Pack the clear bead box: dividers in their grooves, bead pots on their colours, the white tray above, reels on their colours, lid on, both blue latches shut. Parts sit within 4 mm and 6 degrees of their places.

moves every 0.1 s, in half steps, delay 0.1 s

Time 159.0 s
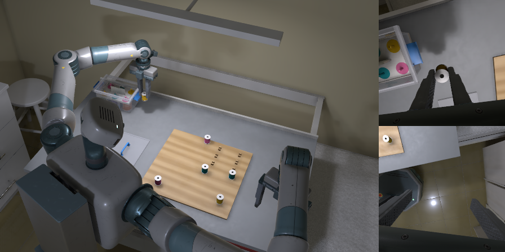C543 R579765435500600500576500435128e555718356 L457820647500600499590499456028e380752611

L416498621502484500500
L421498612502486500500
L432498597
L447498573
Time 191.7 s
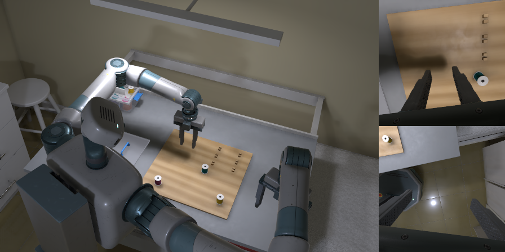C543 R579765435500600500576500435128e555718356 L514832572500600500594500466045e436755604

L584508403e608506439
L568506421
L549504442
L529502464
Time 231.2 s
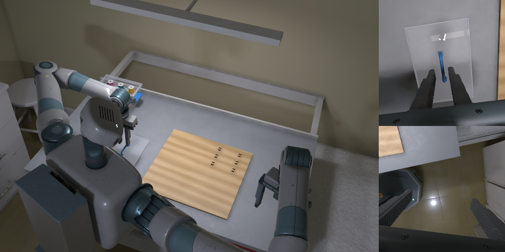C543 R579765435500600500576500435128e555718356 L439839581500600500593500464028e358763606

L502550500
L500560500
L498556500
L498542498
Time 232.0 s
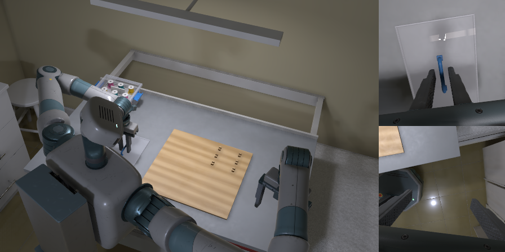C543 R579765435500600500576500435128e555718356 L440850581500600500593500464028e360769606

hold
hold
hold
L498504500500500498481
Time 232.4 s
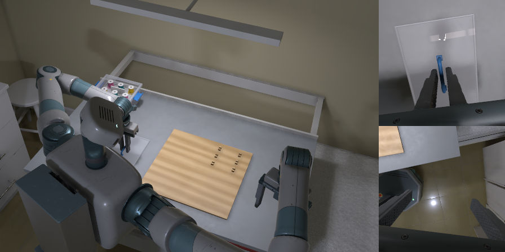C543 R579765435500600500576500435128e555718356 L440850581500600500593500464019e360769606

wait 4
L496504499500500500500
hold
hold
hold
L496490499
L496472501
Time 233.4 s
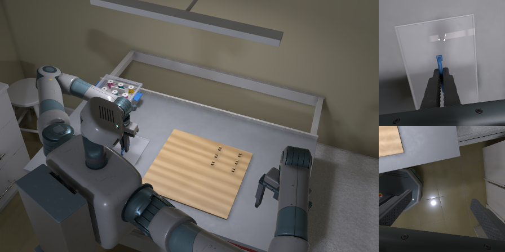C543 R579765435500600500576500435128e555718356 L440850581500600500593500464007e360769606

L497438510e490464501
L495406520
L490390543500508500500
L485392565500516500500
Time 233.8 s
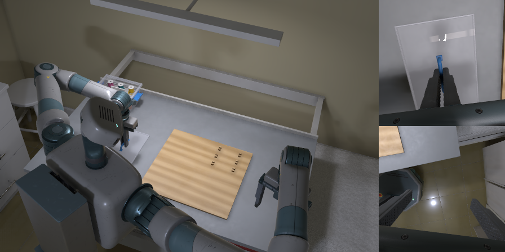C543 R579765435500600500576500435128e555718356 L439841583500600500593500464007e358765606

L483410580500528498500
L482432586500538498500
L482450586500546498500
L481462588500550498500
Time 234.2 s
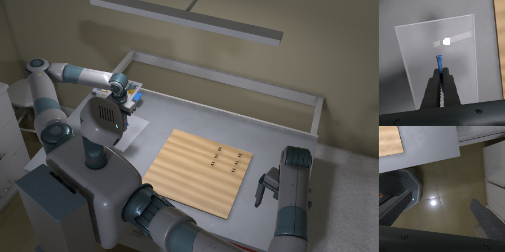C543 R579765435500600500576500435128e555718356 L437827595501600500586499450007e352758603

L481470588500552498500
L481476590501552496500
L479480590501550496500
L479482590501550496500e491492495
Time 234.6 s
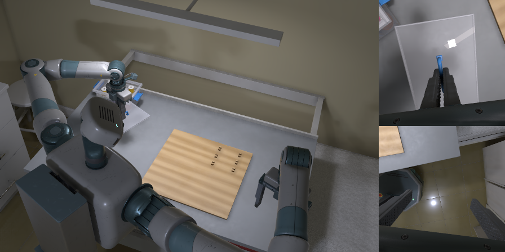C543 R579765435500600500576500435128e555718356 L434823609502600499569497428007e348757601

L479486590500550498500
L481488592500552498500
L481492592500552498500
L481494592501552496500
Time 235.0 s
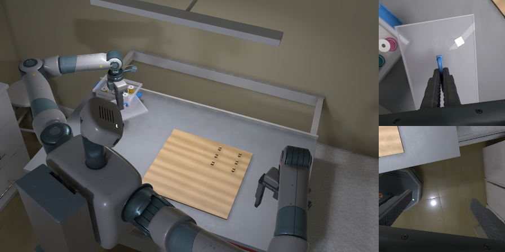C543 R579765435500600500576500435128e555718356 L431821624503600497547496412007e347756601

L481496590501552496500
L481498590500550498500
L479498590500550498500
L479498592500550498500
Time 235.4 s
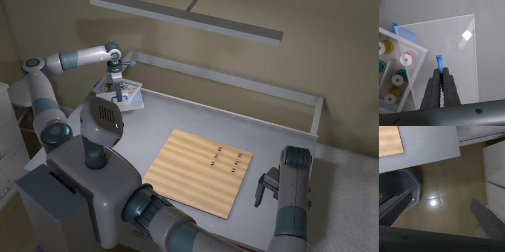C543 R579765435500600500576500435128e555718356 L428821638504600495520494402007e349757602

L479498592500552498500
L479498592500552498500
L479498590500552498500
L481498590500550498500e558490520
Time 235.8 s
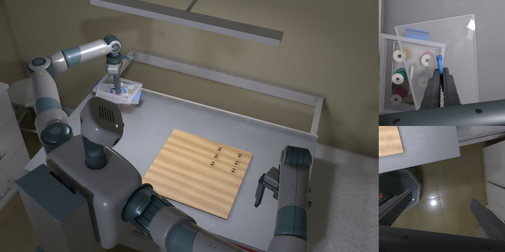C543 R579765436500600500576500435128e555718356 L425821653504600493492493401007e355757604

L481498590500544500500e566492521
L481496588500536500500
L484496572502524500500
L486496553502514500500
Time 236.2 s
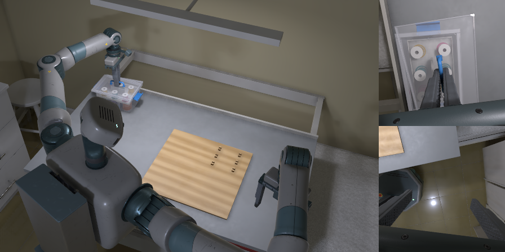C543 R579765436500600500576500435128e555718356 L422821667503600491470492405007e364756608

L492496531
hold
hold
hold
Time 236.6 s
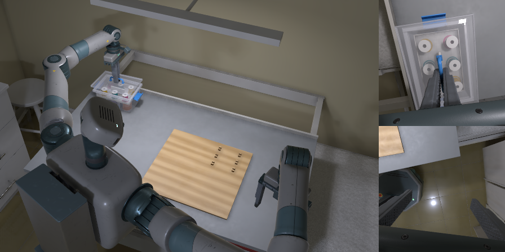C543 R579765436500600500576500435128e555718356 L421821673502600492466493406007e369756609

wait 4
L500496498
hold
hold
L503498496
L505498495
L505504495
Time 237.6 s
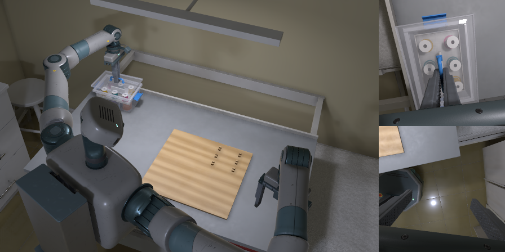C543 R579765436500600500576500435128e555718356 L421820673502600492466493406007e370756609

L503508496
L500514498
L500514498
L501512494
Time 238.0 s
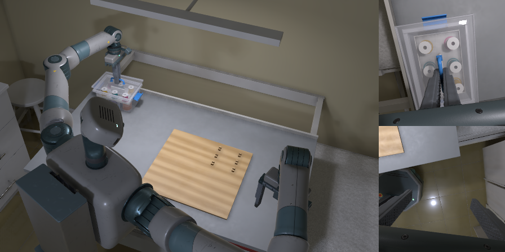C543 R579765435500600500576500435128e555718356 L422822673502600492466493406007e370757609

L504508488
L502510488504502501500
L501512490506500501500
L499516494508500501500
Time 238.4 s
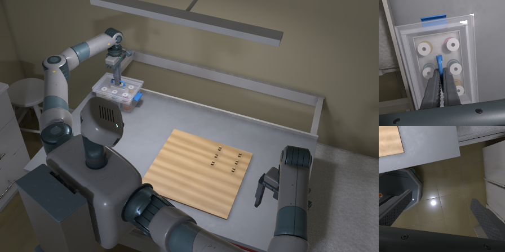C543 R579765435500600500576500435128e555718356 L422824672501600494465495406007e369757609

L499514496508500501500
L499514496
L498512498502500498500
hold
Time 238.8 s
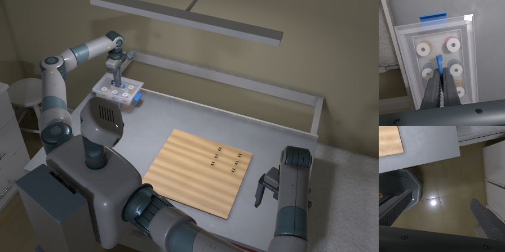C543 R579765435500600500576500435128e555718356 L422826671499600499465499406007e366758608

hold
hold
hold
L498498498
L498488498
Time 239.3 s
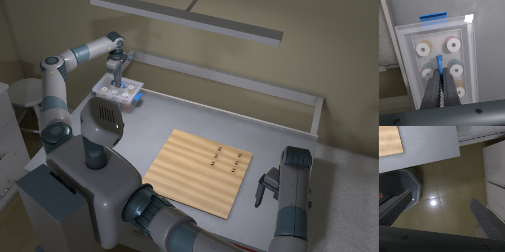C543 R579765435500600500576500435128e555718356 L422826671498600500465500406007e366758608

L498480498
L498474498
hold
L500484498
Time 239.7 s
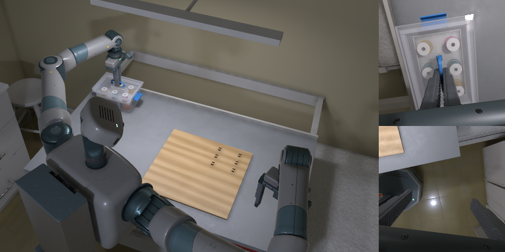C543 R579765436500600500576500435128e555718356 L422824671501600499465499406007e365758608

hold
hold
hold
hold
L496492501496500499500
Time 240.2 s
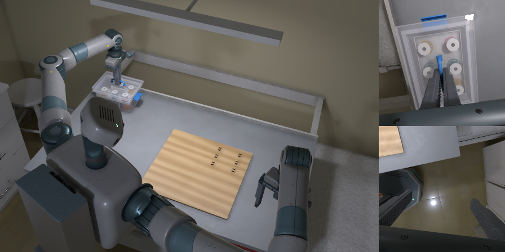C543 R579765436500600500576500435128e555718356 L423823671501600499465499406007e365757608

L493488503492500499500
L491484505488500496500
L493484505488500496500
hold
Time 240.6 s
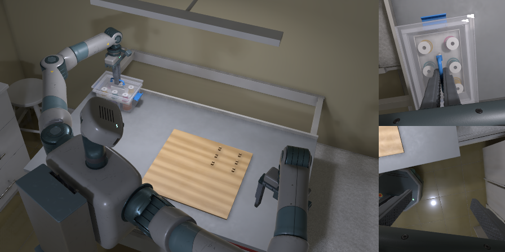C543 R579765435500600500576500435128e555718356 L422822672501600496465496406007e367757608

hold
hold
hold
hold
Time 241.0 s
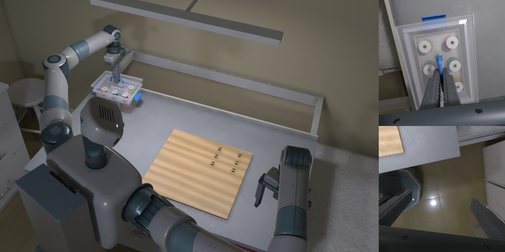C543 R579765435500600500576500435128e555718356 L421820673502600492465494406007e369756609

L498504500
L496510499
L496514499
L498514498
L501510494
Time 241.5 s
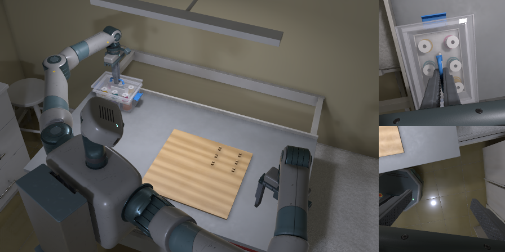C543 R579765436500600500576500435128e555718356 L421822673502600492465494406007e369757609

L501508490
L501508490504500503500
L501512492508500503500
L501512496512500504500
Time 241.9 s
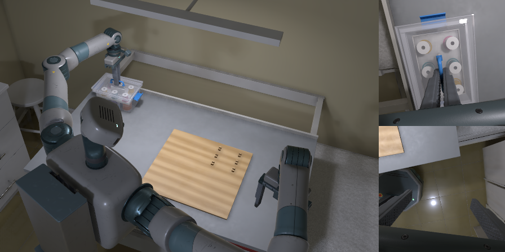C543 R579765436500600500576500435128e555718356 L421824672502600493465494406007e368758609

L501512496512500502500
L498510498
L498508498
L498504498502500500500
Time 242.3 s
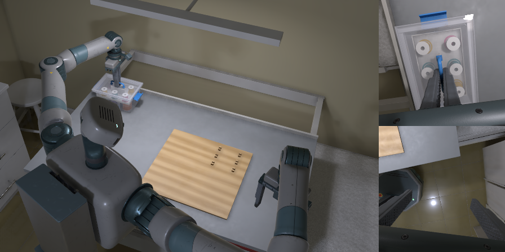C543 R579765435500600500576500435128e555718356 L422826672500600499465499406007e365758608

hold
hold
hold
hold
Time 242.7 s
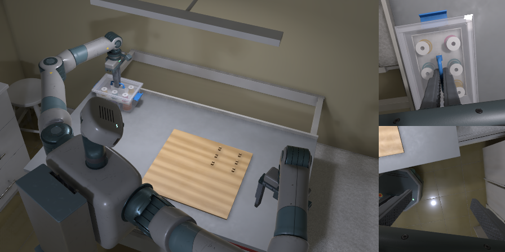C543 R579765435500600500576500435128e555718356 L422827672501600499465500406007e365759608

hold
hold
L498506498
L498510498
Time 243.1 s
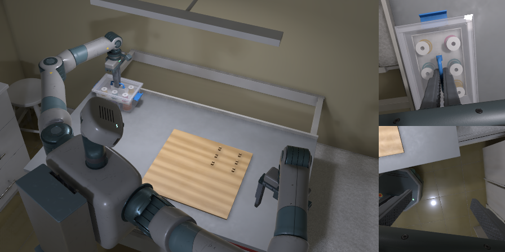C543 R579765435500600500576500435128e555718356 L422827672501600499465499406007e365759608

L498518498
L498524500
L498528500
L498532500
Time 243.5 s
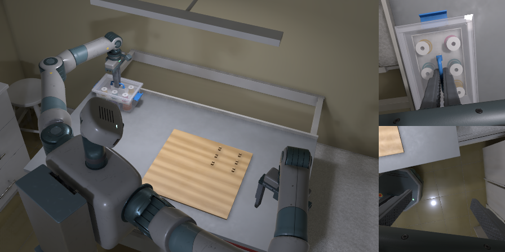C543 R579765435500600500576500435128e555718356 L422827671501600499465500406007e365759608

hold
hold
L498522500
L496512499
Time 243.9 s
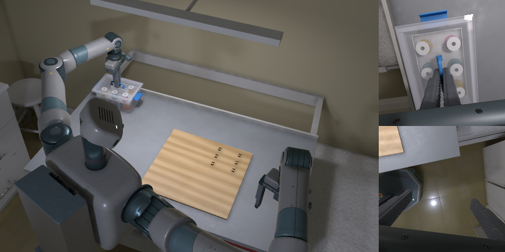C543 R579766435500600500576500435128e556718357 L422827672501600500466500406007e366759608

L496506497
L496502497
L498500498
hold
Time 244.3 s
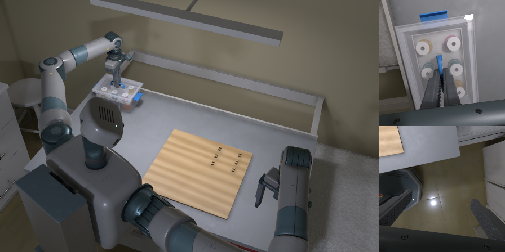C543 R579765435500600500576500435128e555718357 L422827672501600500466500406007e365759608

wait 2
L498506498
L498510498
L498518498
L498524498
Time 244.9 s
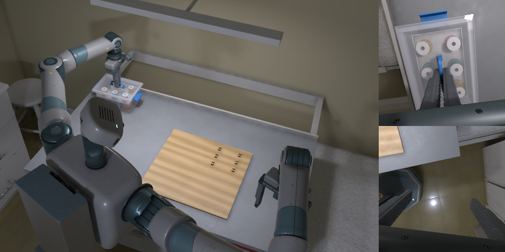C543 R579765435500600500576500435128e555718356 L422827672501600500465500406007e365759608

L498532498
L498538498
hold
hold
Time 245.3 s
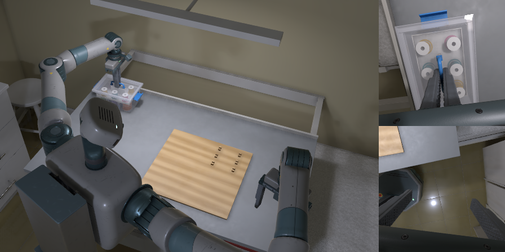C543 R579765435500600500576500435128e555718356 L422827672501600500466500406007e365759608

L498524498
L498512498
L496504497
L498500498
L498498498
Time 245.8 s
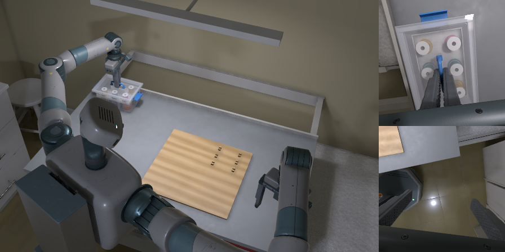C543 R579766435500600500576500435128e556718357 L422827672501600500466500406007e365759608

hold
hold
hold
L498498498500500502517
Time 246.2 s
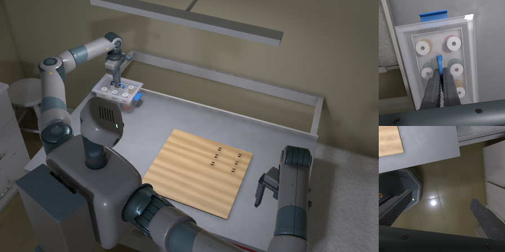C543 R579765435500600500576500435128e555718356 L422827672501600500466500406007e365759608

hold
L498500498
hold
L498492498
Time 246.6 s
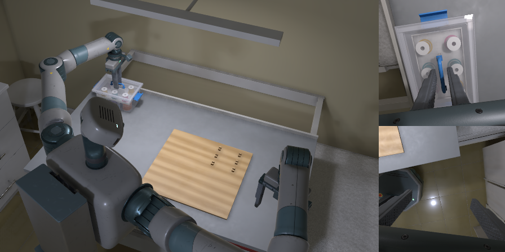C543 R579765435500600500576500435128e555718356 L422827672500600500466500406024e365759608

L498482498e504488501
L498462498e504482501
L498442498e502472498
L500436498
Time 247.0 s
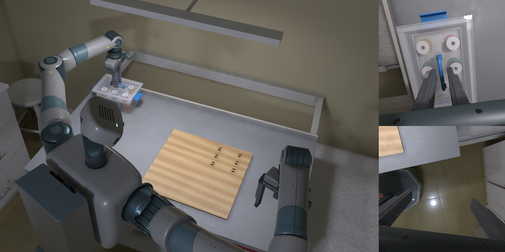C543 R579765436500600500576500435128e555718356 L422824671500600499466499406024e365758608

L498444498
L498460498
L498478500
hold
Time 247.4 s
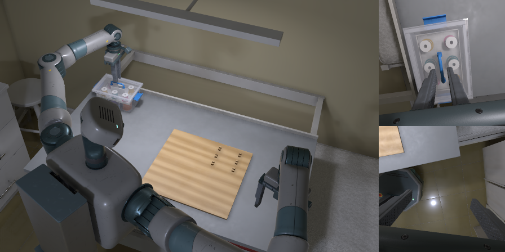C543 R579765435500600500576500435128e555718356 L422816671500600500466500406024e365754608

hold
hold
B500501500
B498508506
B494521516
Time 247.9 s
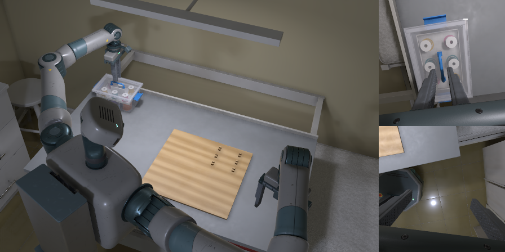C543 R579765436500600500576500435128e555718356 L421815672500600500466499406024e365754608

B489535526
B485547534
B483554540
B482556542
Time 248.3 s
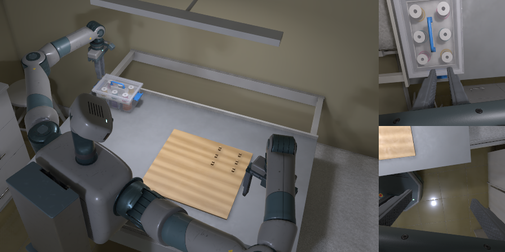C543 R568766451499600500581501441128e549718370 L394815676499600500472499404024e342754608

B483553540
B485547535
B489536527
B493522517
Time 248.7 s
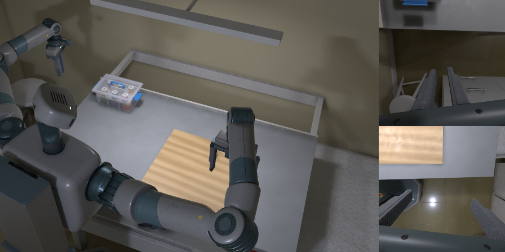C543 R543765476500600500587500451128e535718394 L345816679500600499484499401024e302754606

hold
hold
hold
hold
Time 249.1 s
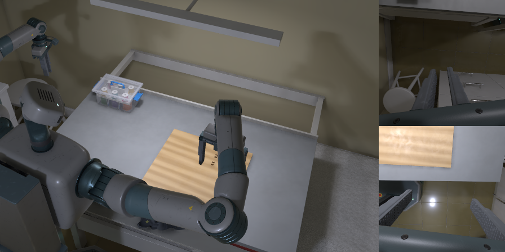C543 R538765482500600500588500453128e532719399 L334815679500600499486500401024e293753604

hold
hold
hold
hold
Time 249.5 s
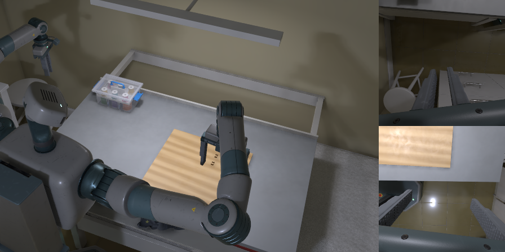C543 R538765482500600500588500453128e532718399 L334815678500600500487500401024e293754604

hold
hold
hold
L498498498
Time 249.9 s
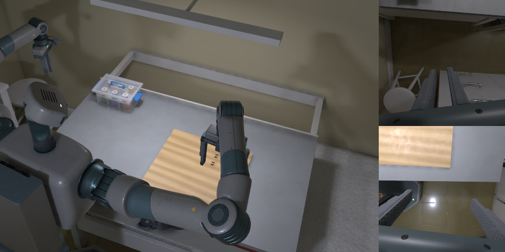C543 R538765482500600500588500453128e532718399 L334815679500600500486500401024e293754604

hold
hold
Re509510505
Re517524508
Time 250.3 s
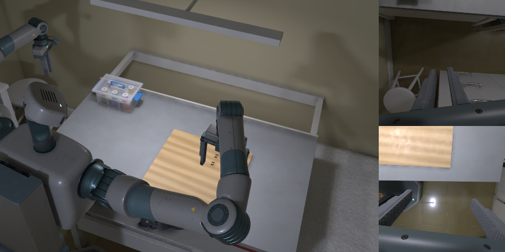C543 R538765482500600500588500453128e532718399 L334815678500600500486500401024e293754604

Re526538514
R498500498500500500460e530544518 L500500498500500500476
R496512497500500500460e526544514 L510504499500500498500
R492530499500500500460 L522512501499500494500
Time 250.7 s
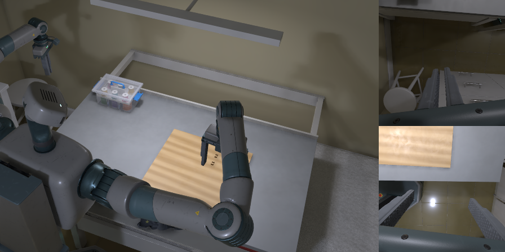C543 R538765482500600500588500453104e535723400 L334815678500600499486499401000e293754604

R486564500498504502460 L540520504498498484500
R477596503496506501460 L556526506496498473500
R471624506493514503460 L568532508495496463500
R467638505491518507461e526570516 L576532509494496455500
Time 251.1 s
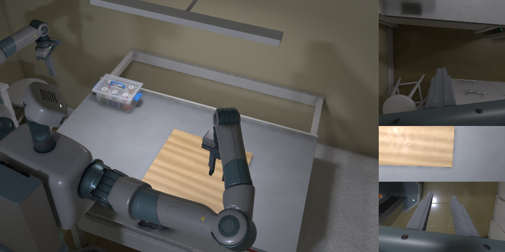C543 R536776482499600499587500451025e539732402 L340819679509600498487499401000e294755605

R463646505489526508500e522556517 L576534509495496453500
R461644505486530510500e523552525 L573530510497496451500
R460626510486530510500e534588543 L565526509496496455500
R463602519488526510500 L555522508497496461500
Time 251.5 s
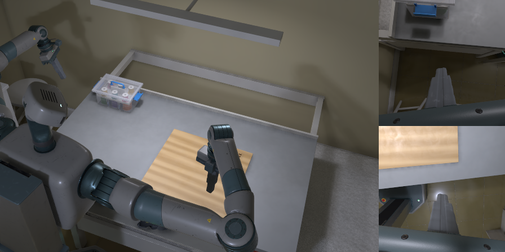C543 R530799483494600492580500440000e543742404 L352824681534594496489499401000e295761606

R466584527491522509500e542670577 L550518505497498467500
R468568540491522509500e535680592 L548518505498498469500
R464554557490522511500e530668619 L548518505499498467500
R459540575490522511500e526636631 L548518505499496465500
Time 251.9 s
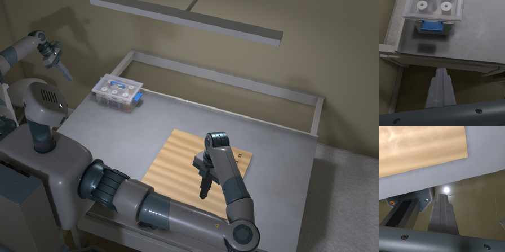C543 R525812488488598488571500430000e549764414 L361828682550586494490499400000e296767606

R452530594490524511500e522598643 L552520505497496463500
R447518614488528512500e519568654 L557520508496496459500
R444508627488532514500e516540658 L563522509496496455500
R442502637488534516500e507534661 L567524510497496453500
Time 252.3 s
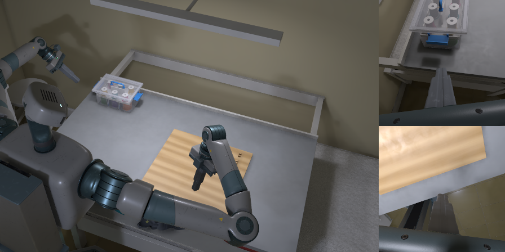C543 R518817503479596484560500420000e552782434 L369831684567574494492499400000e298773606

R442498641490534517500e496540659 L567526510498496455500
R439496643491534519500e484544653 L563522509498496459500
R439496643493536519500e477538644 L555520508499496467500
R439496645493536519500 L544518506499498478500
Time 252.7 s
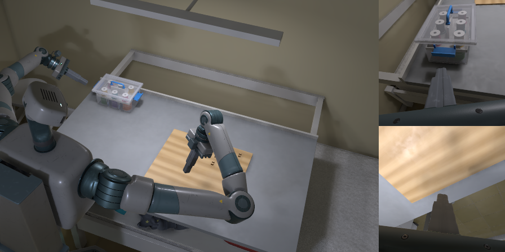C543 R509817526467593483545499411000e553788460 L380835686582556495494500400000e304783607

R441496645495536520500 L532512503
R439496647495536520500
R441494647497536520500
R441496647497536522500
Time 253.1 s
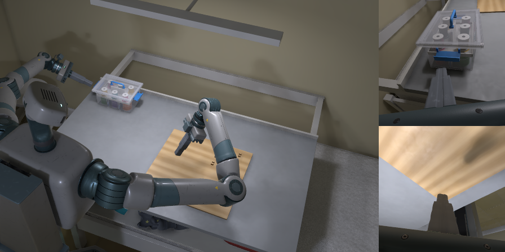C543 R499817549454588486527499404000e548793480 L384838687586550495494500400000e309787608

R441494647499538522500
R442496649501538522500
R442496649501538520500
R444496650503538521500e451504588
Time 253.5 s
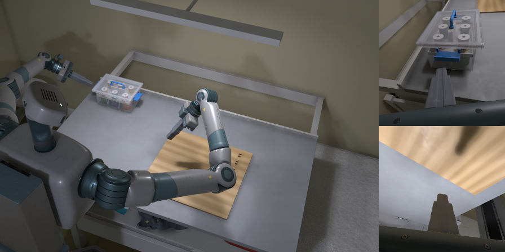C543 R489816573442581495507499400000e541796497 L385838687586550495494500400000e309788608

R444496652503538521500e450502582
R446496652505538521500
R448494652507538521500 L501498496
R448494652507538521500
